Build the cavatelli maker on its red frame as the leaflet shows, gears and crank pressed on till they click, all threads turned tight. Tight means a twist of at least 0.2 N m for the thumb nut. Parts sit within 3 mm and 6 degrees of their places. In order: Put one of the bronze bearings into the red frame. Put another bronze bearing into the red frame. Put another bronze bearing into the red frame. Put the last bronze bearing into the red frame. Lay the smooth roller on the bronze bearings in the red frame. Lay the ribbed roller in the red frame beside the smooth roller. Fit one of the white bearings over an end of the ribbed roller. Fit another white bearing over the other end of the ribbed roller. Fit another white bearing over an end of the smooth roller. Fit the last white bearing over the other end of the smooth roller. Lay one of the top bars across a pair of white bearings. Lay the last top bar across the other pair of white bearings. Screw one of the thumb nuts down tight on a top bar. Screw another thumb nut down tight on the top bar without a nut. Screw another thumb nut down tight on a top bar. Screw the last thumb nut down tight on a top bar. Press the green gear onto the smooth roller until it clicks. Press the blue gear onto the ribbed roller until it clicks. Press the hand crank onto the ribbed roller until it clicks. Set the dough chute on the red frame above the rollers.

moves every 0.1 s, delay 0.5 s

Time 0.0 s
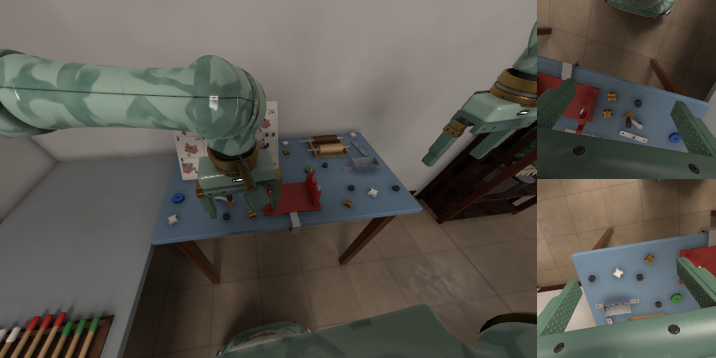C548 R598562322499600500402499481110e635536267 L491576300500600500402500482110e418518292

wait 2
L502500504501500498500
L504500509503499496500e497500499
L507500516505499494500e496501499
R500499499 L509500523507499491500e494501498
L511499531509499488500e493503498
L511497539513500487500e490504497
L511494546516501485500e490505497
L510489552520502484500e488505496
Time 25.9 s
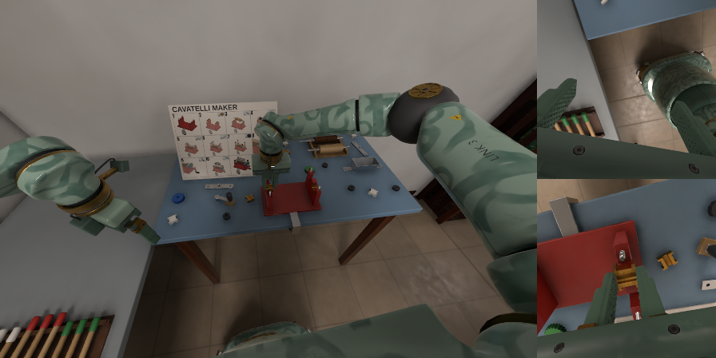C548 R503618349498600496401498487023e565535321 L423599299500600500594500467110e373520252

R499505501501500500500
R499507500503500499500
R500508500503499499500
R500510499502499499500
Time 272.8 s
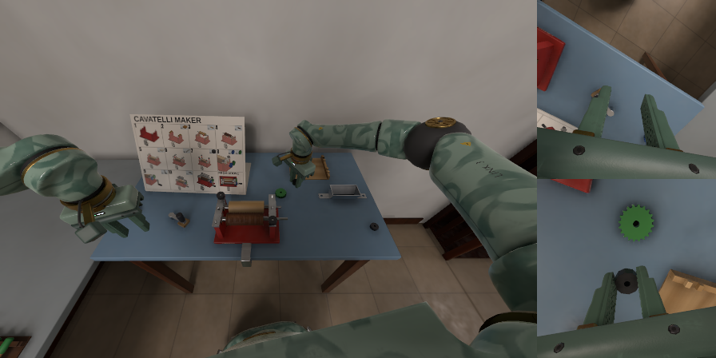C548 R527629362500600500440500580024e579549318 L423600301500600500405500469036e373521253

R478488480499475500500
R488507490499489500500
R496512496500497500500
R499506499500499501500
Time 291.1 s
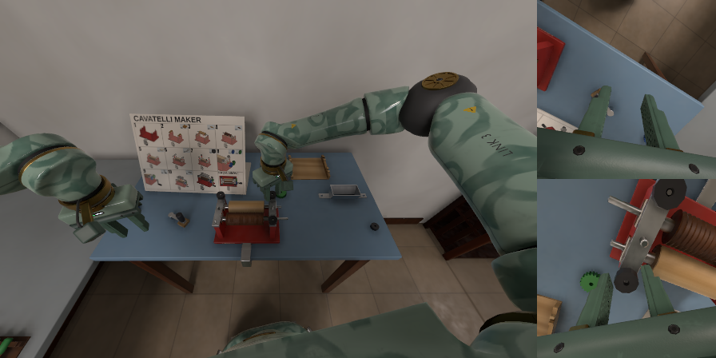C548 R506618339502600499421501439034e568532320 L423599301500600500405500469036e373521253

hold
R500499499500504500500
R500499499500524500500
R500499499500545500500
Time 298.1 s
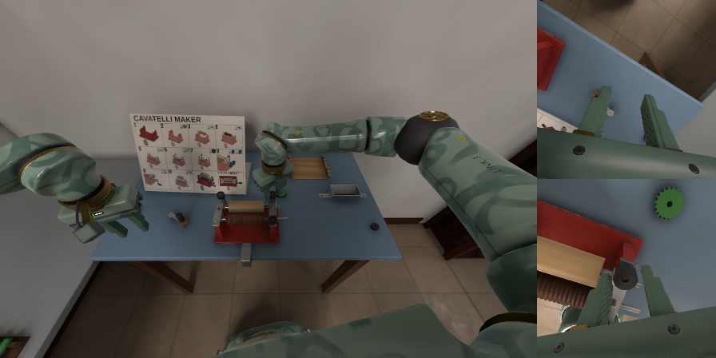C548 R506618339502600500577499564034e573546319 L423599301500600500405500469036e373521253

R500500499499443500500
R500499499499443500500
R500499500500442500500
R500499500500443501500
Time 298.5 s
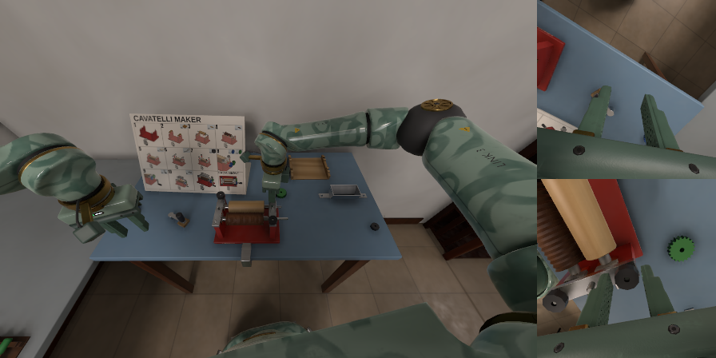C548 R506618339502600500504500600034e572542320 L423599301500600500405500469036e373521253

R500499500500443500500
R500499499500443500500
R500500499500443500500
R500500499500443500500
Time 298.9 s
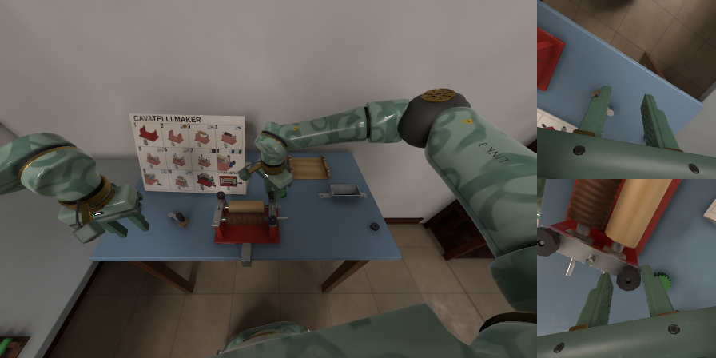C548 R506618339502600499429502570034e571537320 L423599301500600500405500469036e373521253

R500499500500447500500
R500499500500466500500
hold
R500499500500498500500
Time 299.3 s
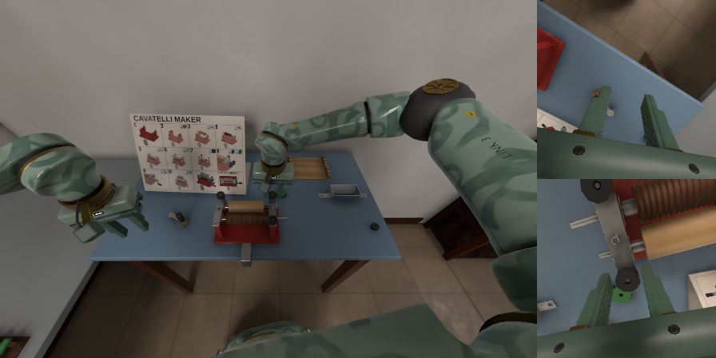C548 R506618339502600500400502493034e570534320 L423599301500600500405500469036e373521253

hold
hold
R500500499500501500466
hold
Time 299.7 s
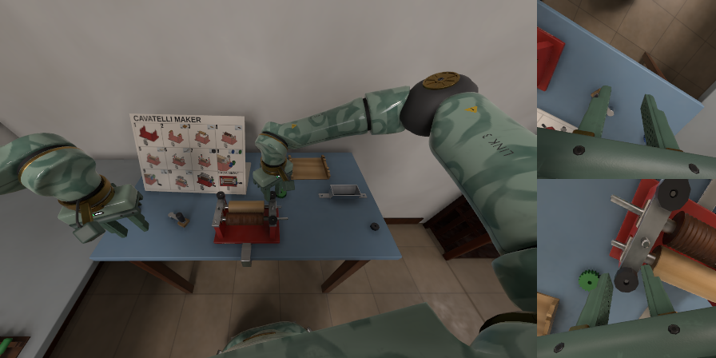C548 R506618339502600500422501437034e568532320 L423599301500600500405500469036e373521253

hold
hold
R500500499500503500500
R500500499500522500500
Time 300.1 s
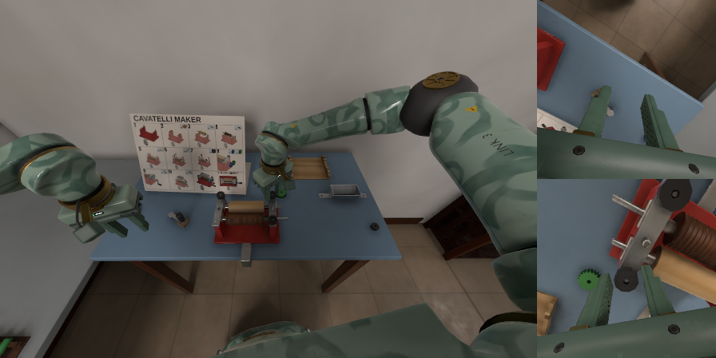C548 R506618339502600500423501437034e568531320 L423599301500600500405500469036e373521253

R500500499500542500500
R500500499500552500500
R500500499500554500500
R501500499500555500500
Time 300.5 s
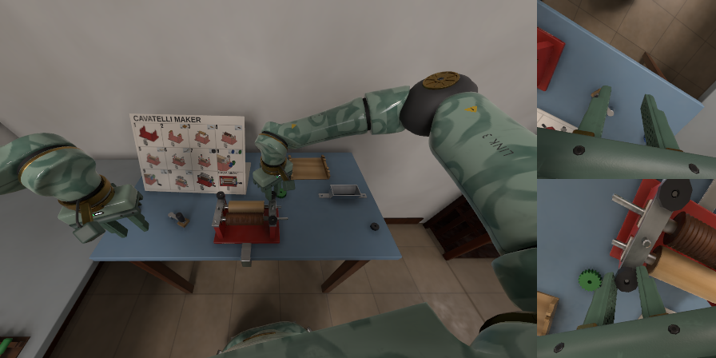C548 R506618339502600500422501437024e568531320 L423599301500600500405500469036e373521253

R501500500500554500500e504511500
R501500500500554500500
R502500499500554500500
R502500499500554500500
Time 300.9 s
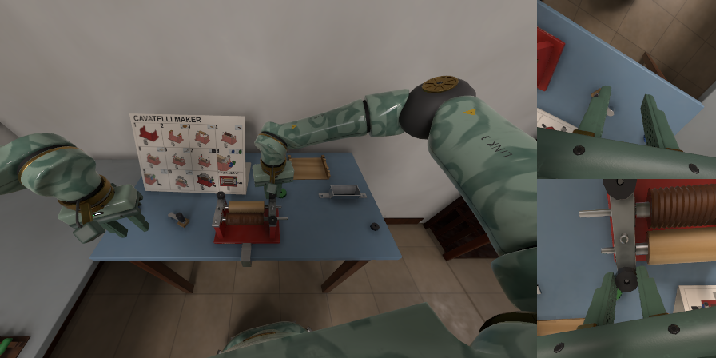C548 R506618339502600500400502493024e569533320 L423599301500600500405500469036e373521253

R502500499500554500500
R502500499500554500500
R503500499500555500500
R503500498500555500500
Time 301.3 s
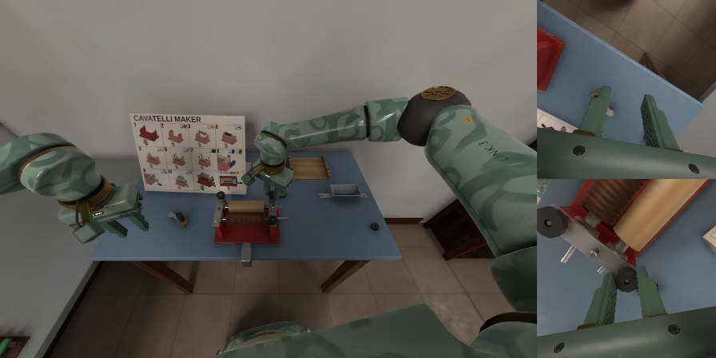C548 R506618339502600500425502566024e570537320 L423599301500600500405500469036e373521253

R503500498500554500500
R503500498500555499500
R503500498500554499500
R503500497500555499500
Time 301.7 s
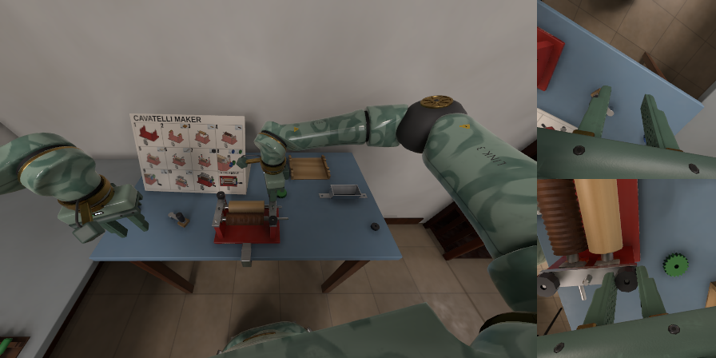C548 R505618339502600499484501599024e572540320 L423599301500600500405500469036e373521253

R503500497499555499500
R503500497499554499500e503514497
R503500497499554500500
R503500497500555500500
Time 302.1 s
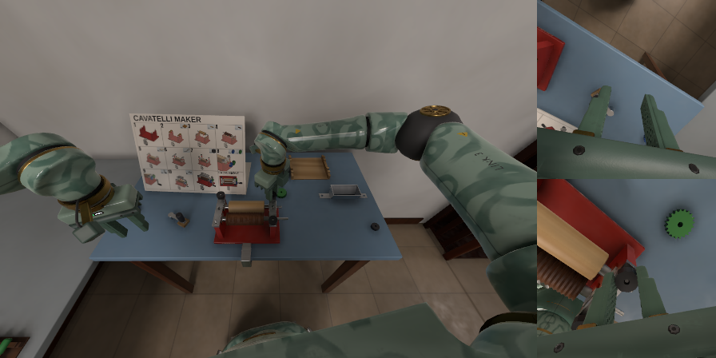C548 R505618340501600500567499574024e573544319 L423599301500600500405500469036e373521253

R502500497500555500500
R502500497499554500500
R502500497500554500500
R502500497500554500500
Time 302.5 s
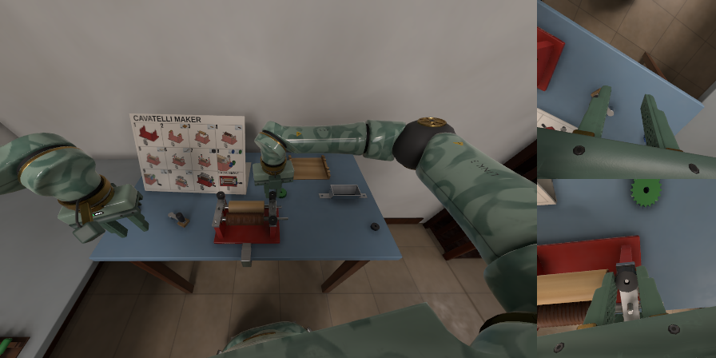C548 R506618340501600500600499503024e574549319 L423599301500600500405500469036e373521253

R502500498500554500500
R502500498500554500500
R502500498500554500500
R502500499500554500500
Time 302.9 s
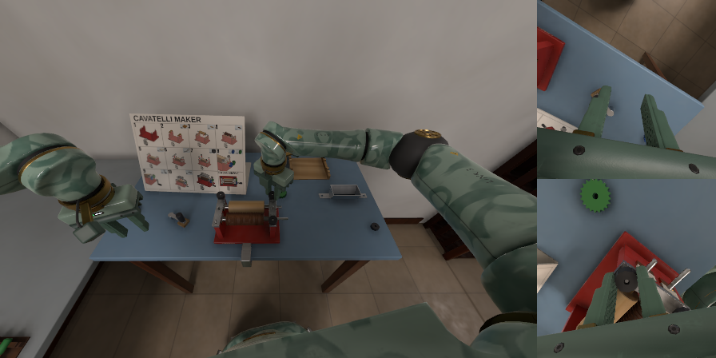C548 R506618340502600500572499430024e574555317 L423599301500600500405500469036e373521253

R502500499500554500500
R502500499501554500500e497518494
R502499500501550500500e494526489
R502500500500533500500
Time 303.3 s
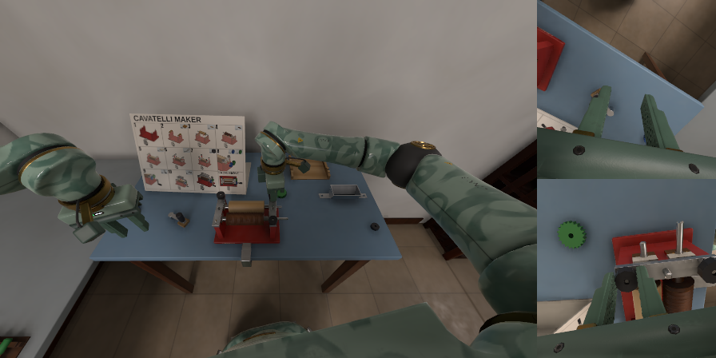C548 R506618340502600500501500400024e574560316 L423599301500600500405500469036e373521253

R503500501500513500500
hold
hold
R501500500500500500500
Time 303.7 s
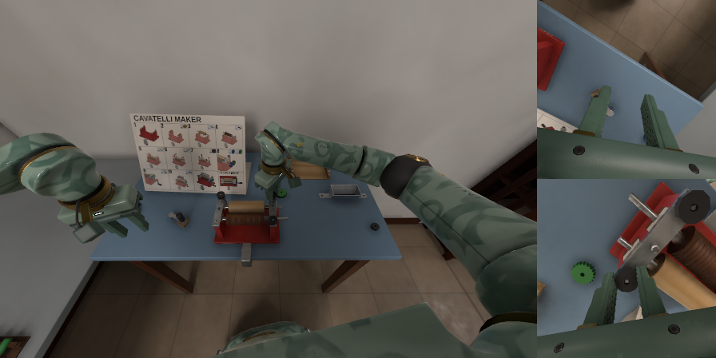C548 R506618339502600500430501429024e573566314 L423599301500600500405500469036e373521253

hold
hold
hold
R500500500
hold
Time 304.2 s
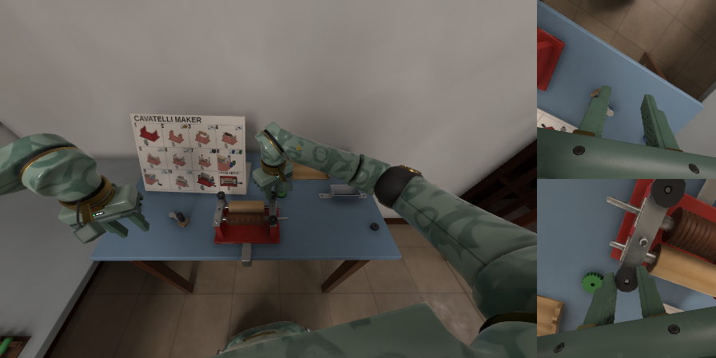C548 R506618339502600499417501444024e572572312 L423599301500600500405500469036e373521253

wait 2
R501500500500496500510
R502500500500477500500
R502499500500456500500
R501498500500446500500e506478509
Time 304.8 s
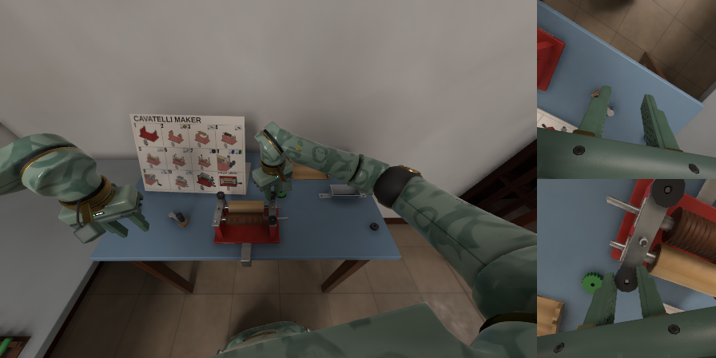C548 R505618339501600499417501444024e571572312 L423599301500600500405500469036e373521253

R500499499500443500500e506471511
R500499499499443500500
R500499500499447500500
R500499500500467500500
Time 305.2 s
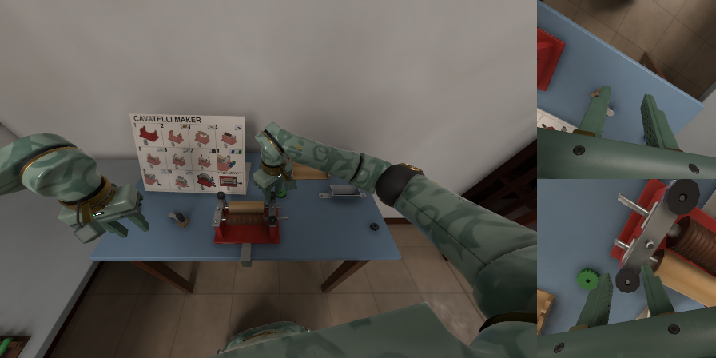C548 R506618339502600499432500427034e572571312 L423599301500600500405500469036e373521253

hold
hold
hold
R500500499500500500466
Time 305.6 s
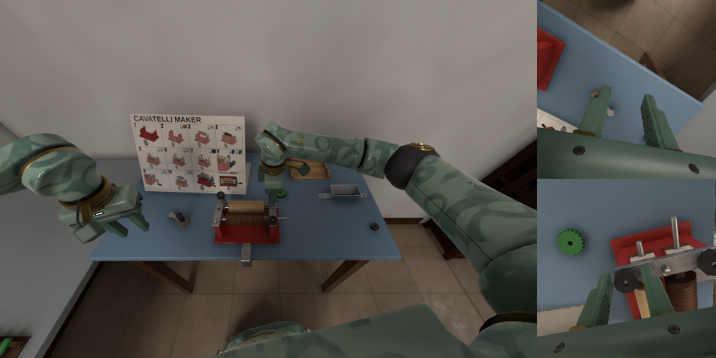C548 R506618339502600499508499400034e574561316 L423599301500600500405500469036e373521253

hold
hold
hold
R501499498499508500500
R501499498499522500500
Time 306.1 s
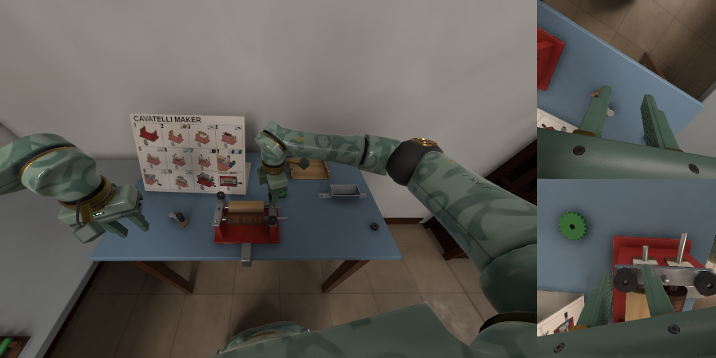C548 R506618339502600500528499404034e574559317 L423599301500600500405500469036e373521253

R501500498500532500500
R501500498500537500500
R500500499500532500500
R500500499500523500500
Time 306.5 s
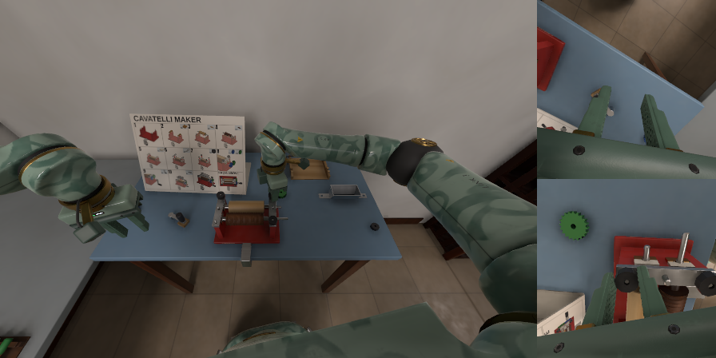C548 R506618340502600500527500404026e574559316 L423599301500600500405500469036e373521253

R500500499500515500500
R501500500500512500500
R500500500500511500500
R500500500500512500500
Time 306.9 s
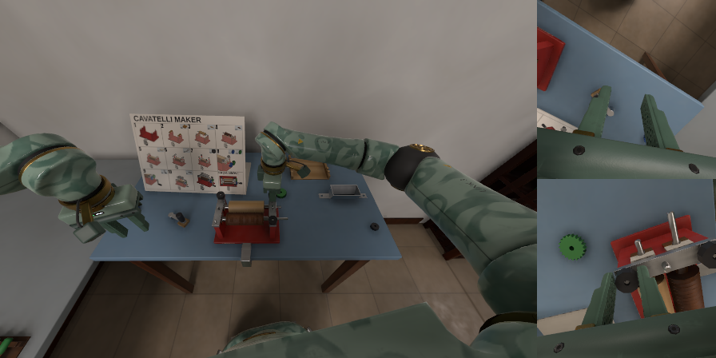C548 R506618340502600500483500401026e574561316 L423599301500600500405500469036e373521253

R500500500500500500500
R500500500500495500500
hold
hold
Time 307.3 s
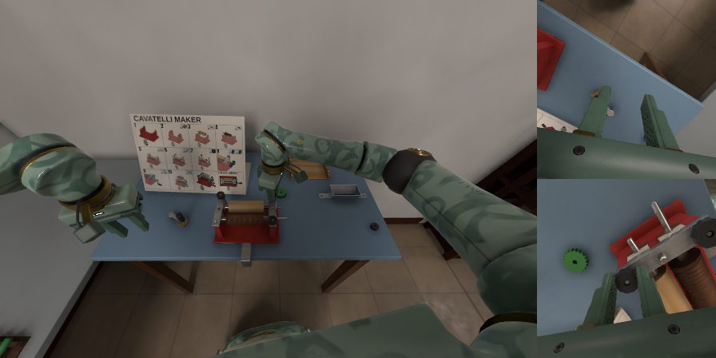C548 R506618339502600499462500407024e574563315 L423599301500600500405500469036e373521253

hold
R500500500500499500510 L486500495500491500500
R501497500500498500508 L471500490500480500500e486511471
R504486498 L460500487500472500500e484518463
